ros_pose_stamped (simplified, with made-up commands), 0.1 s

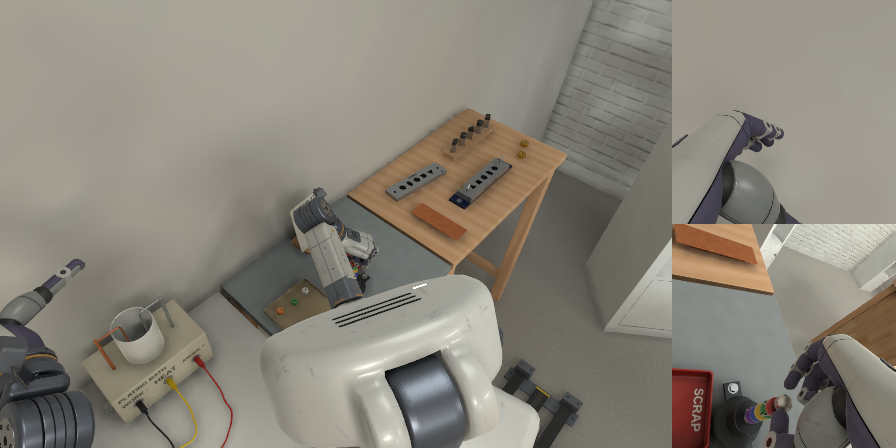R 404 -559 113, 1 -1 -100, -80 -61 0, 12, tips 17 28 107, 17 66 108, 7 44 74, -10 40 66, -21 39 60. L 555 24 620, 51 -86 -3, -85 -50 -16, 96, tips 15 12 123, 21 -106 124, 4 -106 125, -13 -107 122, -28 -104 102. Base. Camera 22 145 1098, 37 -58 -73, -85 -53 0
right_pose: {position: {x: 0.4042, y: -0.5591, z: 0.1130}, orientation: {x: 0.896, y: -0.444, z: 0.007, w: 0.001}}
right_gripper: {position: 0.0121}
right_thumb: {thumb_x: 0.0170, thumb_y: 0.0277, thumb_z: 0.1067}
right_index: {index_x: 0.0173, index_y: 0.0658, index_z: 0.1079}
right_middle: {middle_x: 0.0067, middle_y: 0.0438, middle_z: 0.0736}
right_ring: {ring_x: -0.0097, ring_y: 0.0401, ring_z: 0.0662}
right_little: {little_x: -0.0209, little_y: 0.0390, little_z: 0.0597}
left_pose: {position: {x: 0.5554, y: 0.0240, z: 0.6203}, orientation: {x: 0.594, y: -0.404, z: 0.629, w: 0.296}}
left_gripper: {position: 0.0960}
left_thumb: {thumb_x: 0.0150, thumb_y: 0.0120, thumb_z: 0.1231}
left_index: {index_x: 0.0211, index_y: -0.1057, index_z: 0.1242}
left_middle: {middle_x: 0.0040, middle_y: -0.1062, middle_z: 0.1253}
left_ring: {ring_x: -0.0126, ring_y: -0.1069, ring_z: 0.1215}
left_little: {little_x: -0.0282, little_y: -0.1044, little_z: 0.1022}
base: {forward: 0.0000, left: 0.0000, turn_left: 0.000}

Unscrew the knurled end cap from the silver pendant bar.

right_pose: {position: {x: 0.4067, y: -0.5556, z: 0.1138}, orientation: {x: 0.773, y: -0.634, z: 0.001, w: 0.000}}
right_gripper: {position: 0.0125}
right_thumb: {thumb_x: 0.0178, thumb_y: 0.0274, thumb_z: 0.1066}
right_index: {index_x: 0.0172, index_y: 0.0656, index_z: 0.1079}
right_middle: {middle_x: 0.0067, middle_y: 0.0438, middle_z: 0.0735}
right_ring: {ring_x: -0.0097, ring_y: 0.0402, ring_z: 0.0659}
right_little: {little_x: -0.0207, little_y: 0.0391, little_z: 0.0598}
left_pose: {position: {x: 0.5555, y: 0.0240, z: 0.6206}, orientation: {x: 0.594, y: -0.404, z: 0.629, w: 0.296}}
